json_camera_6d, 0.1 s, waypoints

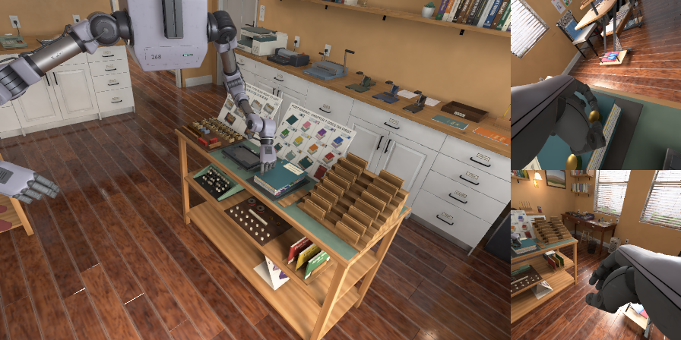R -573 56 826, 25 49 84, 91 17 -38, 14, tips 15 32 125, 22 62 125, 5 61 126, -11 40 66, -27 37 60. L 35 12 1440, -7 82 57, -10 -57 81, 7, tips 16 -31 108, 22 -61 109, 5 -45 63, -12 -43 55, -28 -39 51. Base. Camera 867, 8 -82 -56
{"right": {"position": [-0.573, 0.056, 0.826], "rotation": [0.326, -0.857, 0.400, 0.911, 0.171, -0.376], "gripper": 0.014, "thumb": [0.015, 0.032, 0.125], "index": [0.022, 0.062, 0.125], "middle": [0.005, 0.061, 0.126], "ring": [-0.011, 0.040, 0.066], "little": [-0.027, 0.037, 0.060]}, "left": {"position": [0.035, 0.012, 1.440], "rotation": [-0.992, -0.005, -0.124, -0.099, -0.573, 0.814], "gripper": 0.007, "thumb": [0.016, -0.031, 0.108], "index": [0.022, -0.061, 0.109], "middle": [0.005, -0.045, 0.063], "ring": [-0.012, -0.043, 0.055], "little": [-0.028, -0.039, 0.051]}, "base": [0.000, 0.000, 0.000]}

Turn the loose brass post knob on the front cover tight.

{"right": {"position": [-0.573, 0.056, 0.826], "rotation": [0.317, -0.860, 0.400, 0.912, 0.159, -0.379], "gripper": 0.015, "thumb": [0.015, 0.032, 0.125], "index": [0.022, 0.062, 0.126], "middle": [0.005, 0.061, 0.126], "ring": [-0.012, 0.041, 0.065], "little": [-0.027, 0.037, 0.060]}, "left": {"position": [0.035, 0.014, 1.438], "rotation": [-0.834, -0.368, 0.411, 0.545, -0.437, 0.715], "gripper": 0.000, "thumb": [0.018, -0.052, 0.098], "index": [0.020, -0.042, 0.097], "middle": [0.005, -0.045, 0.063], "ring": [-0.012, -0.042, 0.056], "little": [-0.027, -0.039, 0.052]}, "base": [0.000, 0.000, 0.000]}
